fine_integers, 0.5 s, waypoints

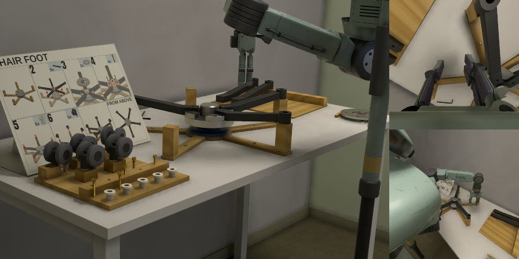R 636 -14 141, -1 0 -100, -72 69 1, 45. Base. Camera -555 1611 513, 63 -73 -26, -75 -66 3
63632,-1391,14067,12359,-28822,-112,4518,0,0,0

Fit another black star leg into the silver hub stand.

73183,-15699,11523,19936,-24273,6,4521,-3,4,0
